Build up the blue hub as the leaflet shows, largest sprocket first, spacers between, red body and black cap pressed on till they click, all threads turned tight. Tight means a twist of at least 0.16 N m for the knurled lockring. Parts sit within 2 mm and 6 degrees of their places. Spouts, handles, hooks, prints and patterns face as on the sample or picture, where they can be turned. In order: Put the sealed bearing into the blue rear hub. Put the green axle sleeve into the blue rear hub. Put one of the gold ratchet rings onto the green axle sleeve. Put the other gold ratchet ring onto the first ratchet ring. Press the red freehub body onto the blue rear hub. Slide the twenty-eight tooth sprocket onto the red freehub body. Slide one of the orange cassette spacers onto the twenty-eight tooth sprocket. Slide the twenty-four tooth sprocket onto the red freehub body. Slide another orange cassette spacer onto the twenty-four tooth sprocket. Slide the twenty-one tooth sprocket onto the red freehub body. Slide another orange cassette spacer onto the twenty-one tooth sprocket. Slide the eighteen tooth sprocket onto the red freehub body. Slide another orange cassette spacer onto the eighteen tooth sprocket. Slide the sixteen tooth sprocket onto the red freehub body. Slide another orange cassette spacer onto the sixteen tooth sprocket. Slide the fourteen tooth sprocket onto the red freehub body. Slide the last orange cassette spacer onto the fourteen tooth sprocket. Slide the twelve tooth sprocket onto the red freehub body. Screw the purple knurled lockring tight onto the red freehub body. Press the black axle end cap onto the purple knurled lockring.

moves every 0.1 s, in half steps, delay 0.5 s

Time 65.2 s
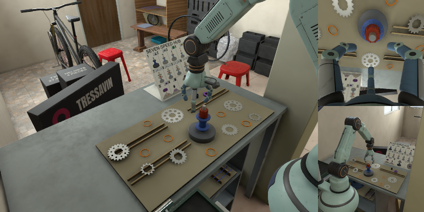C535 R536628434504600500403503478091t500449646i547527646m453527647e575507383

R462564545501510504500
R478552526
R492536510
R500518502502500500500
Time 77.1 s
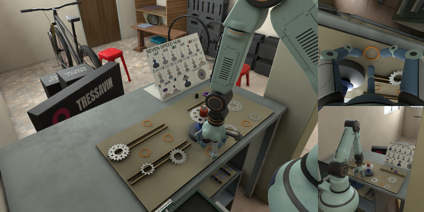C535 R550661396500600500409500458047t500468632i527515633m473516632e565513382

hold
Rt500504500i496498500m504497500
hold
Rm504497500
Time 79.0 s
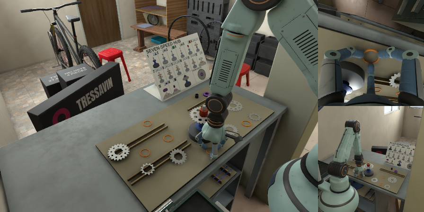C535 R550661395500600500409501458035t500474632i522513631m479512632e564514383

R495400534
R491414549
R486442575
R484474593
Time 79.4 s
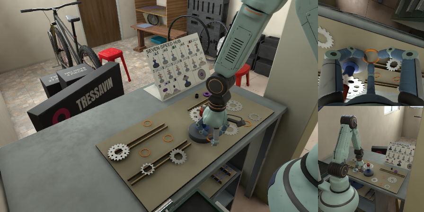C535 R549642397500600501409500458034t500474632i522513632m479512632e575502374

R486506585
R488528565500500500500
R494534536
R497530514
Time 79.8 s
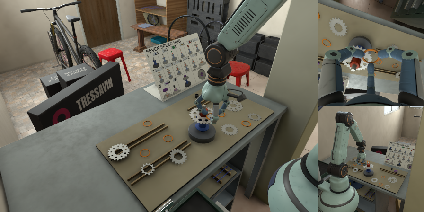C535 R548622406500600501409500458034t500474633i522513632m479512632e587494365

R500518502
hold
hold
hold
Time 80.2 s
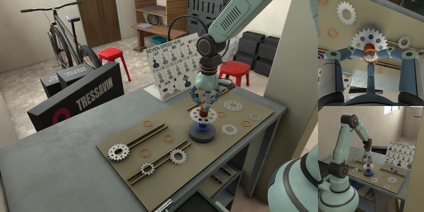C535 R545624422500600500409500458034t500474633i522513632m479512632e584499374

R500502500
R500504500
R500506500
R500508500
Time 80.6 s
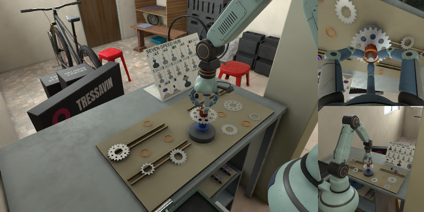C535 R545627423500600500409500458034t500474633i522513632m479512632e582501377

R500510500
R500510500
R500510500
R500510500
R500512500
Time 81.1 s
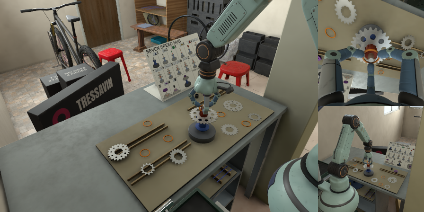C535 R545628423500600500409500458034t500474633i522513632m479512632e581501377

R500512500
R500510500
R500508500
R500510500
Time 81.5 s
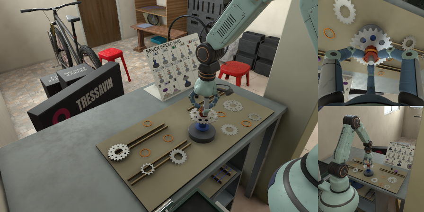C535 R545630423500600500409500458034t500474633i522513632m479512632e580502378

R500510500i490492494m511495494
R500510500
R500510500
R500508500t500507496i492493494m509496495
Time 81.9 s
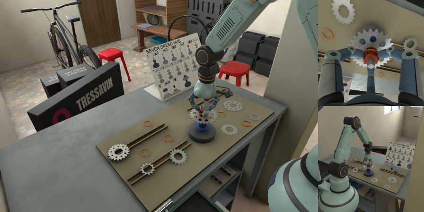C535 R545633423500600500409500458034t500474633i522513632m479512632e579503379

R500504500t500505497i494494496m507497496
hold
hold
Rt500503498i497497498m504498498
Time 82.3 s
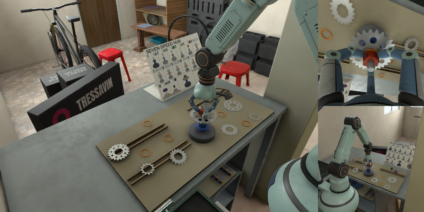C535 R545635423500600500409500458034t500474633i522513632m479512632e579504380

Rt500501500i499500500m500500501
Rt500498500i502501500m498501500
Rt500495500i504502500m496502500
Rt500494500i505503500m495503500
Rm496503500
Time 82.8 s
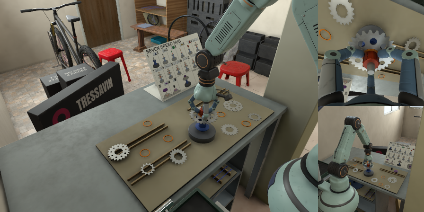C535 R545636423500600500409500458034t500474633i522513632m479512632e578505381

Rt500499500
hold
R500494500
R500482500
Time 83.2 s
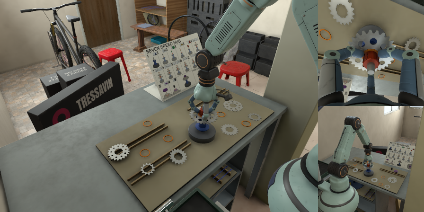C535 R545636423500600500409500458036t500473633i523513632m478512633e578505381

R500460500
R502434500
R517436516500502500500t500496506i511506514m489506514
R542462542500504500500t500482514i516509513m484509513
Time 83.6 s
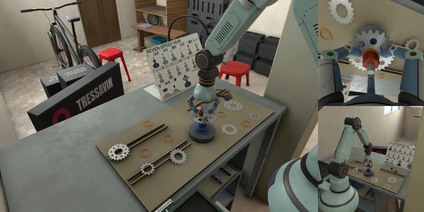C535 R545636423500600500409500458046t500469633i527516633m473516633e578505381

R560498562498504500500t500478512i517510510m483510510
R567526570498506500500
R569540570500506500500
R569542568502506498500m498501500
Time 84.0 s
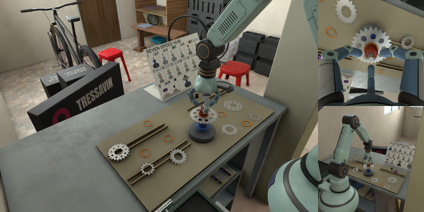C535 R546625424500600500409500458047t500469633i527516633m473516633e582501377

R571542569502506498500
R571544571
R571544571500506500500
R571542571
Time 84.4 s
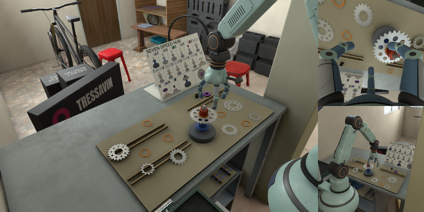C535 R559626437500600499407499462090t500447647i546526647m455527647e587501381

R569542570502506498500
R569542570502506498500
R564546563502506498500
R554552553502506500500
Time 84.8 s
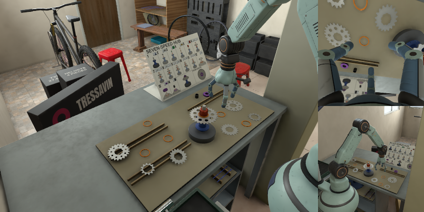C535 R572634450500600499406499465092t500446646i546527647m454527647e591508394

R537550537
R517538518
R505524505
hold
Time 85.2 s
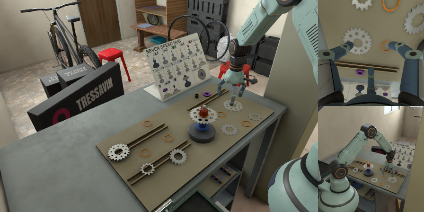C535 R587644465500600499405500469092t500446646i546527647m453527647e597518406

hold
hold
R498506500
R498514500
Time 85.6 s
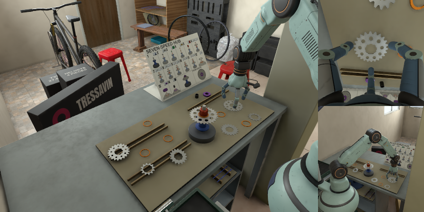C535 R596654473499600499404499472092t500446646i546527647m453527647e601528414

R498518500500502498500
R500518500
R500516502
R500514502
R500508500
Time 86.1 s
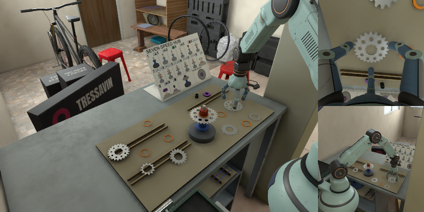C535 R596655473500600500404500472092t500446646i546527647m453527647e601529415

hold
hold
Rt500505500i496497500m504497500
hold
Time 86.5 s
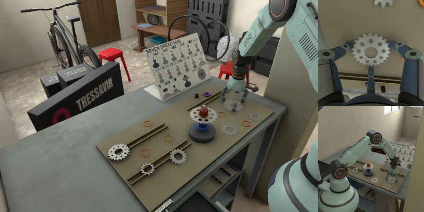C535 R596659474500600500404500472092t500446646i546527647m453527647e600531416

Rt500505500m504497500
Rt500505500i495497500m504498500
Rt500505500m505498500
Rt500505500i499500500
Rt500501500i499499500m501499500
